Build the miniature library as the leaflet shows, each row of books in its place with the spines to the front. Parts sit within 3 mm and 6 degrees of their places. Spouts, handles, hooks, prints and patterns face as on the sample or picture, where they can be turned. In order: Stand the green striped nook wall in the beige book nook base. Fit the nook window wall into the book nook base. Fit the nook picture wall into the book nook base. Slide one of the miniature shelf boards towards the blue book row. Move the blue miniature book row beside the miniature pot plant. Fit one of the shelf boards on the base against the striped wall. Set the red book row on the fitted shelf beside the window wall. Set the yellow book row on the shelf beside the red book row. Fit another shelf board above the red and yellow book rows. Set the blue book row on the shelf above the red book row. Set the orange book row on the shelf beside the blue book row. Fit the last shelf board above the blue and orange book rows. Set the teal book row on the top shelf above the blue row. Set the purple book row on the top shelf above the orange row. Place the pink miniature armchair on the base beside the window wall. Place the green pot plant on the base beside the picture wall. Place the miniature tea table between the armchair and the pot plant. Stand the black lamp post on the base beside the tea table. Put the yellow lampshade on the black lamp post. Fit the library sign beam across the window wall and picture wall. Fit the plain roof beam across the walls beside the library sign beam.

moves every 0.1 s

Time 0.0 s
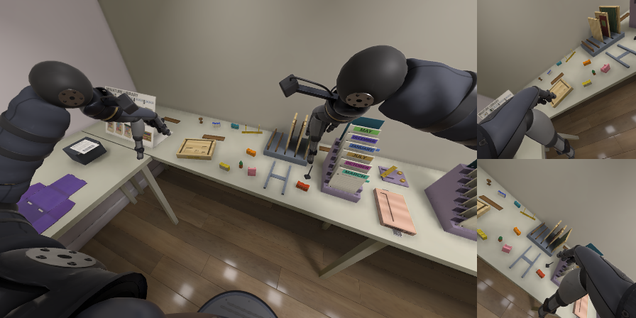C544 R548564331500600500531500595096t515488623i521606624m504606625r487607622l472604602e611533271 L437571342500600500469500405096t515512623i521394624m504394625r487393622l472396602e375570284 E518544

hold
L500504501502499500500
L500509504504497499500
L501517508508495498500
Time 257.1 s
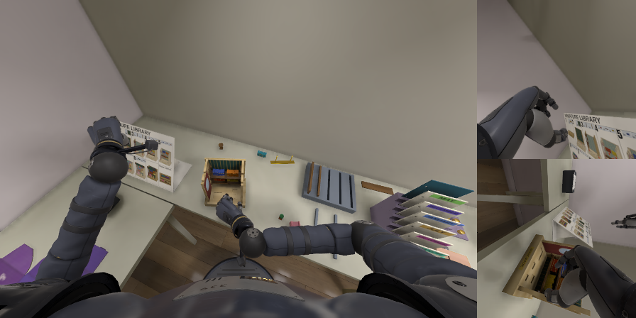C552 R495650310522561576404499528030t515516624i515577625m507544574r490540566l479539560e587616271 L400591349465571561536570439028t514482624i515424626m506456574r490460566l479461560e394615242 E500552

R550501486497516501500e528498475
R554501499497516501500e532491481
R554501509497516501500e532486486
R553501515496516502500e530483489
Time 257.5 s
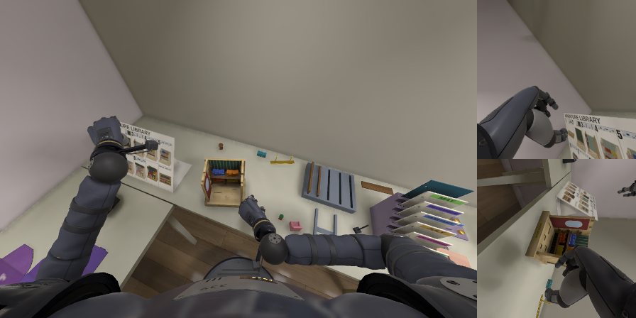C552 R515651309535565568412499547030t515516624i515577625m507544574r490540566l479539560e600613262 L400591349465571561535570439028t514482624i515424626m506456574r490460566l479461560e394615242 E500552

R552500520497516502500e528482492
R551500522497516502500e526481495
R551501524497516502500e523480496
R551501525497516502500e521479496
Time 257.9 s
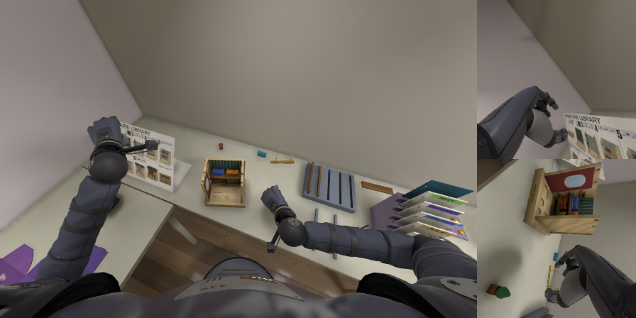C552 R541651319549570552428499569030t515516624i515577625m507544574r490540566l479539560e612604260 L400591349465571561536570439028t514482624i515424626m506456574r490460566l479461560e394615242 E500552

R551501525498516503500e520479496
R551501523498516503500
R552502521498516503500
R553502520498516503500
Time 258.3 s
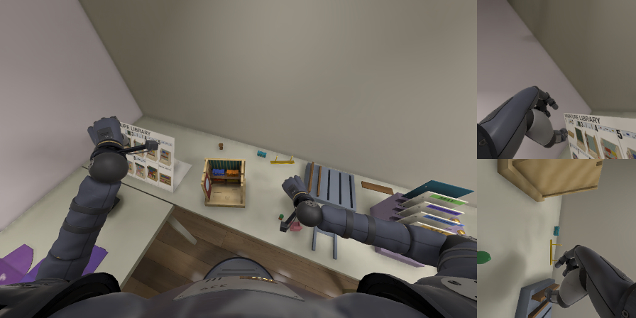C552 R564652328556574537446498584030t515516624i515577625m507544574r490540566l479539560e620595257 L400591349465571561536570439028t514482624i515424626m506456574r490460566l479461560e394615242 E500552

R553503519498516503500
R553504518498516503500
R553504517499515504500e512481497
R554504516499515504500
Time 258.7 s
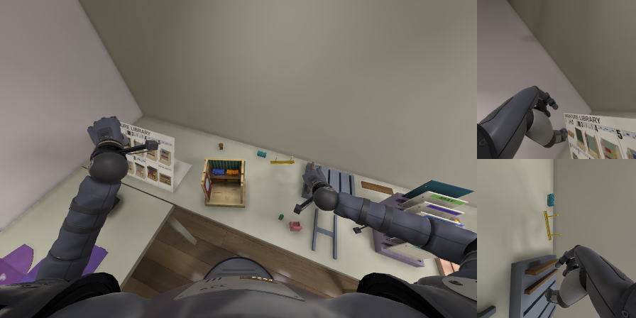C552 R588654335559578522467498595030t515516624i515577625m507544574r490540566l479539560e626588255 L400591349465571561536570439028t514482624i515424626m506456574r490460566l479461560e394615242 E500552

R555505515499516504500
R555506513499516504500
R555506512500516503500
R556506511500516503500
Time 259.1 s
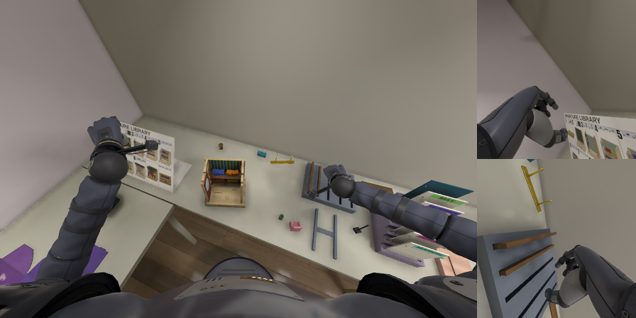C552 R611657340558581507491498600030t515516624i515577625m507544574r490540566l479539560e629583254 L400591349465571561536570439028t514482624i515424626m506456574r490460566l479461560e394615242 E500552

R555507510500515504500
R555507509500515504500
R556507508501516504500e501495504
R556507507501515503500
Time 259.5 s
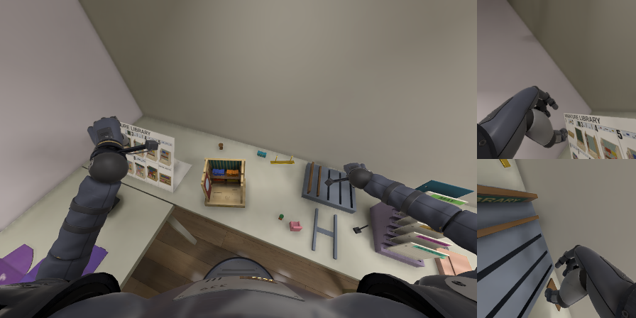C552 R636660343553585494515498599030t515516624i515577625m507544574r490540566l479539560e629581254 L400591349465571561536570439028t514482624i515424626m506456574r490460566l479461560e394615242 E500552

R556508507501514503500
R554509505501512503500
R548507504501508501500
R538506503
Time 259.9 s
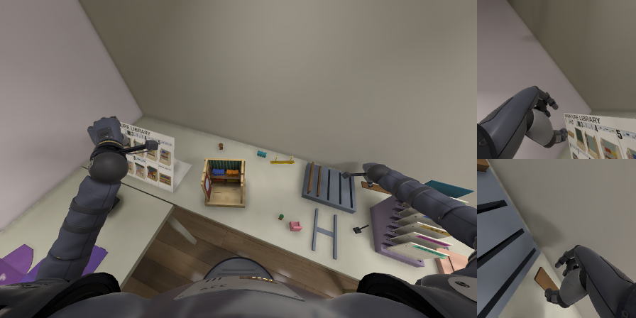C552 R657664345549586487530498595030t515516624i515577625m507544574r490540566l479539560e628582257 L400591349465571561536570439028t514482624i515424626m506456574r490460566l479461560e394615242 E500552

R525503502500501500500
R513501501
R505501500
hold
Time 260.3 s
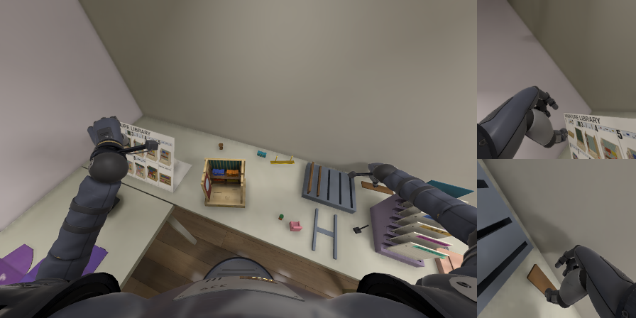C552 R663664346548587487530498595030t515516624i515577625m507544574r490540566l479539560e627583259 L400591349465571561536570439028t514482624i515424626m506456574r490460566l479461560e394615242 E500552

hold
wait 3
R500499499
hold
hold
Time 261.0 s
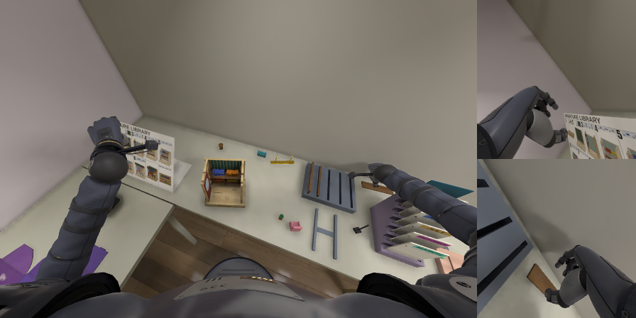C552 R663664345548587487530498595030t515516624i515577625m507544574r490540566l479539560e627583259 L400591349465571561536570439028t514482624i515424626m506456574r490460566l479461560e394615242 E500552

hold
R500507500
R501515500501499500500
R501520500
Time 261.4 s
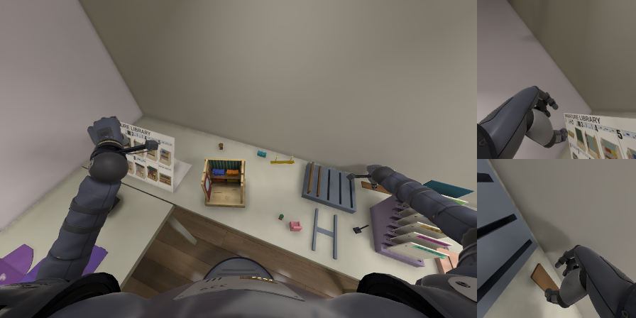C552 R663668345548587488529497596030t515516624i515577625m507544574r490540566l479539560e626585259 L400591349465571561536570439028t514482624i515424626m506456574r490460566l479461560e394615242 E500552

R501521500
R500518500
R500514500
R500508500
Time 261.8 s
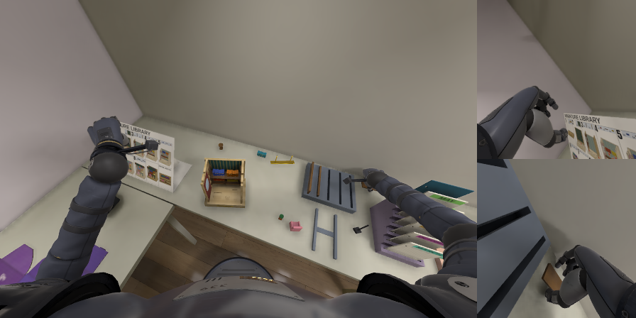C552 R663675346548587488529497596030t513515624i515577625m507544574r490540566l479539560e622589262 L400591349465571561536570439028t514482624i515424626m506456574r490460566l479461560e394615242 E500552

R500503500
Rt502505501i500495500
hold
Rt502505500i500495500
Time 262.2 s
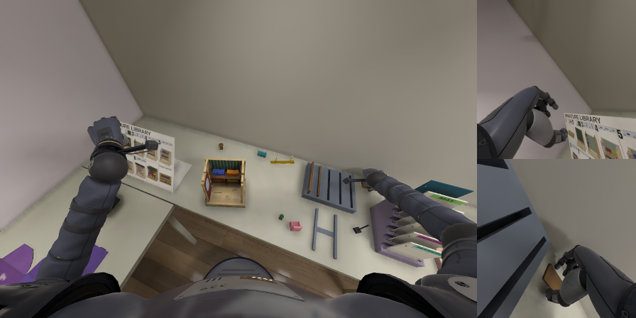C552 R663675346548587487529497596027t513517625i515573625m507544574r490540566l479539560e622590262 L400591349465571561536570439028t514482624i515424626m506456574r490460566l479461560e395615242 E500552

Rt502506500i500495500
Rt502506500i500495500
Ri500495500
Rt503506500i500495500
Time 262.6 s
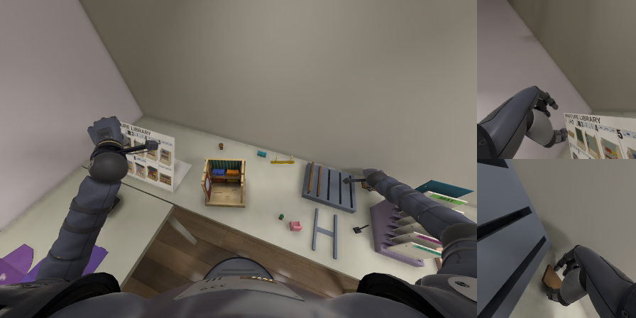C552 R663675346548587487529497596022t512519625i515568626m507544574r490540566l479539560e622590262 L400591349465571561536570439028t514482624i515424626m506456574r490460566l479461560e395615242 E500552

Rt503507500i500499500
Rt502505499i500497499
Rt503509498i501493498m500500498r500501498l500500498
Ri501492498m500500497r500500497
Rt503509499m500500497l501500497
R500502500500500500500m500500497r500500497
Rm500500497r500500497l501500498
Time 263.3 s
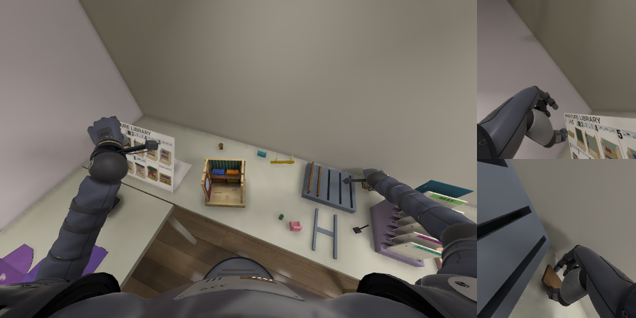C552 R663675346549586487529497596019t513521624i515566625m507544570r490540562l479540557e622590262 L400591349465571561536570439028t514482624i515424626m506456574r490460566l479461560e395615242 E500552

Rm500500497l500500498
R497502499500501500500m500500497r500500497l500500498
R492501497500504501500
R487501495501507501500m500500497r500501498l500501498
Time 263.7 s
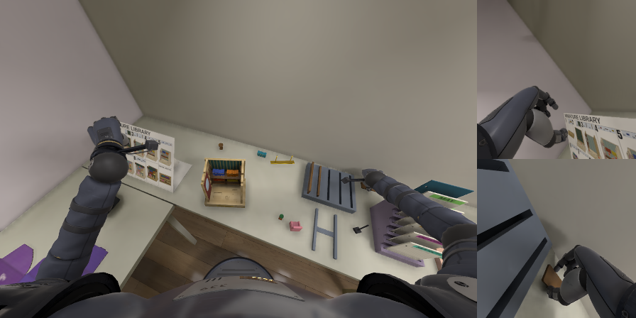C552 R661675345548587486533497594019t513522624i515567625m507544566r490540559l479540554e622590262 L400591349465571561536570439028t514482624i515424626m506456574r490460566l479461560e394615242 E500552

R483501493501509502500
R482501493500510502500
R483502493500509502500i501492499r500501499l500501499e500500500
R486502494500507501500
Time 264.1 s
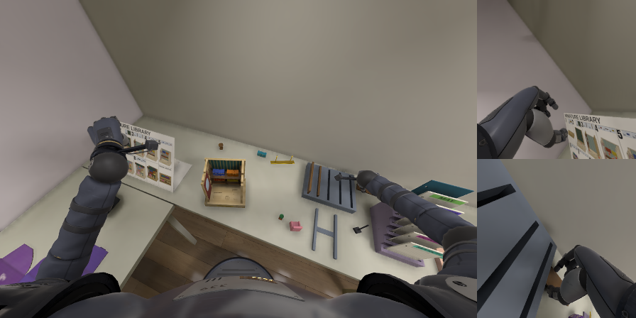C552 R654675342544588481545497589018t513523624i515567626m507544564r490541558l478541553e622590261 L400591349465571561536570439028t514482624i515424626m506456574r490460566l479461560e394615242 E500552

R490502496500505501500
R494502498
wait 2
Rt501504499i501494498r500501500
Rt500501500i500498500
Rt500499500i500501500r500499500
Rt500498500i500502500r500499500
R499502499t500497500i500503500
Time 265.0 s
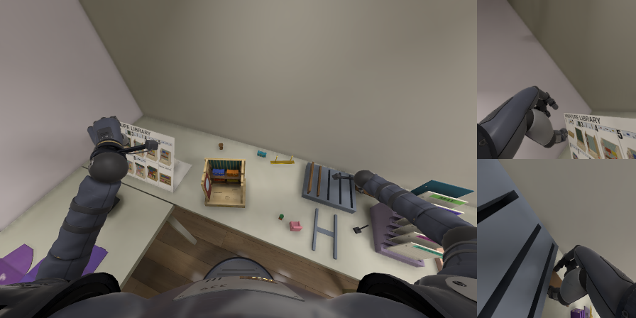C552 R652675341542588480548497588020t513521624i514569626m507544564r490541558l478541552e622590260 L400591349465571561536570439028t514482624i515424626m506456574r490460566l479461560e394615242 E500552

Rt500496500i500504500
Rt502488500i501513500m500499504r500500502l500500502
Rt503487500i501512499m500500506r500498503l501497503
Rt504488500i501511499m499499507r500499506l501498504
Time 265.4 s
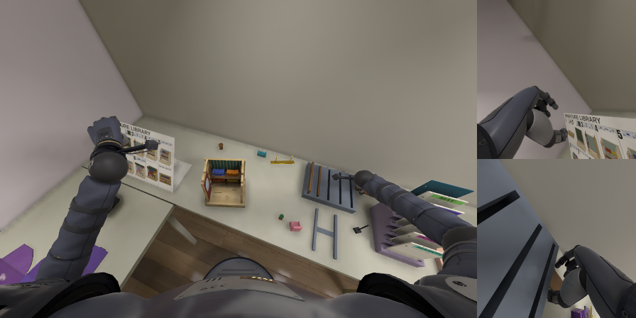C552 R652675341542588479548497588034t512513624i515580626m507543568r490540560l478540554e622590260 L400591349465571561536570439028t514482624i515424626m506456574r490460566l479461560e394615242 E500552

Rt504492500i500502500m499500506
R500500499t505494500i500498500l500500502
R500495499t505496500r500500502l500500502
R500489499t504498500i500498500r500500502
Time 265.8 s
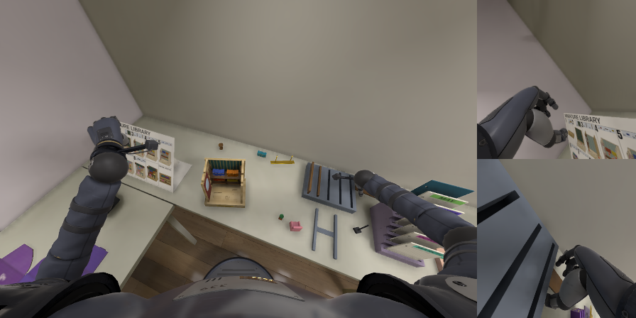C552 R652674341542588479548498588042t516506624i515581625m506543574r490540564l479539557e623590260 L400591349465571561536570439028t514482624i515424626m506456574r490460566l479461560e394615242 E500552

R500485500t500504500l500500502
R500486500t498507500
R500489500t498507500
R500492500
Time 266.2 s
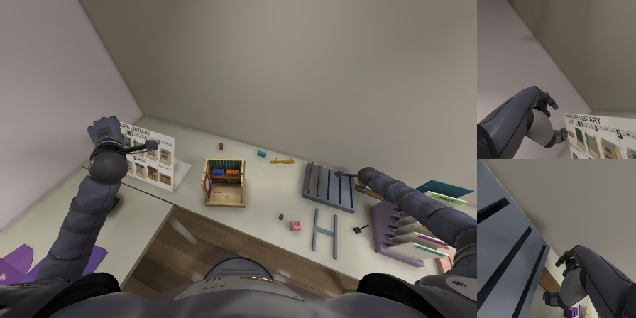C552 R652669341542588479548497588036t516511624i515581625m506543574r490540566l478539559e625587259 L400591349465571561536570439028t514482624i515424626m506456574r490460566l479461560e394615242 E500552

hold
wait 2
Ri500501500
Rt499494501i499507501
Rt499485501i499516500
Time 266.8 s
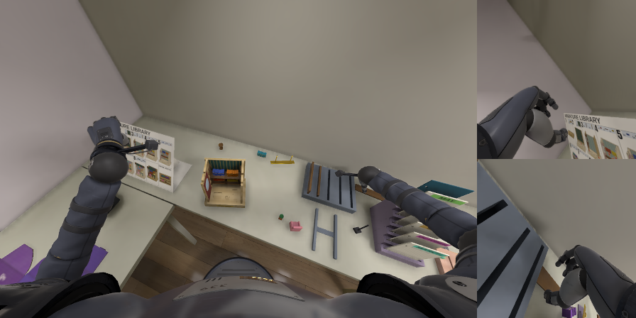C552 R652668341542588479548497588036t515512624i515583626m506543574r490540566l478539559e625587258 L400591349465571561536570439028t514482624i515424626m506456574r490460566l479461560e394615242 E500552

Rt500479500i500520499
Rt501482498i501517498
hold
Rt500495499
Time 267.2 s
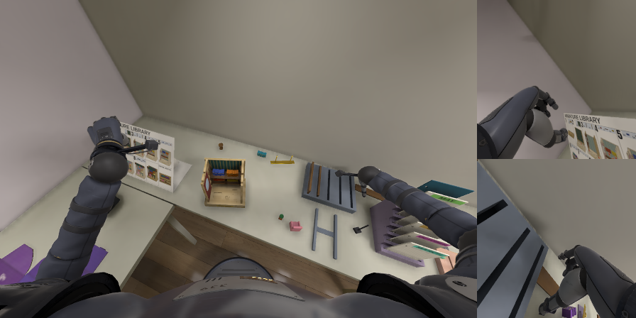C552 R652668341542588479548497588069t515490624i515604624m506543574r490540566l478539559e625587258 L400591349465571561536570439028t514482624i515424626m506456574r490460566l479461560e394615242 E500552

hold
hold
R508499496500501501500t500505501i500495501
R517499491500501502500t500513502i500488501
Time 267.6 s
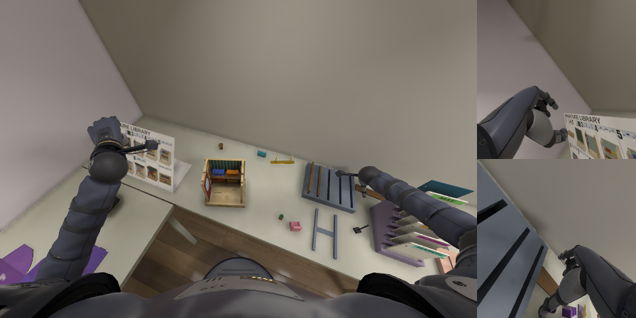C552 R653668340542588479549498587069t515488623i515602625m506543574r490540566l478539559e626586258 L400591349465571561536570439028t514482624i515424626m506456574r490460566l479461560e394615242 E500552

R523499487500500502500t500514501i500488500
R524500487500500503500t500511500
R519499490t500506500i500491488
R510499494i500488482
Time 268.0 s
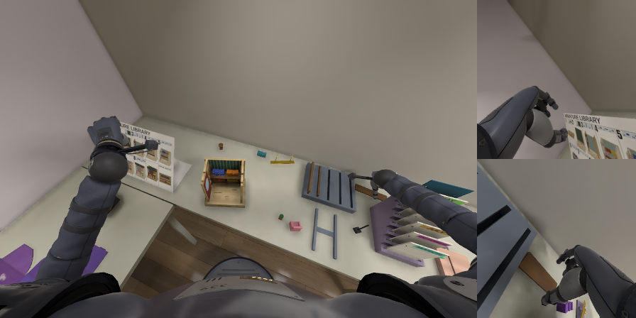C552 R662668335539590479549499587046t515504626i515586623m506543574r490540566l478539559e628583255 L400591349465571561535570439028t514482624i515424626m506456574r490460566l479461560e394615242 E500552

R504500498t500500497
R501500500t500505493
Rt500511485
Rt501511489i500499500
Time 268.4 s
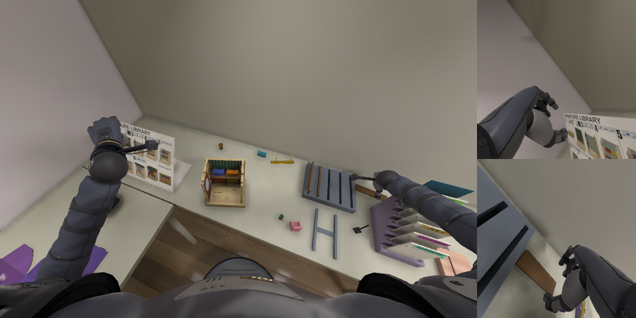C552 R663668335539590479549499587035t516511618i516578607m506543574r490540566l478539559e628583254 L400591349465571561536570439028t514482624i515424626m506456574r490460566l479461560e394615242 E500552

Rt500504501i500496499m500500498r500501498l501500499
Rt500499499i500501500m500500501r500501500l501500500
R499504500i500501500m500500501r500500501
R498511500499500501500t499501496i500499500m500500499r499500500l500500499
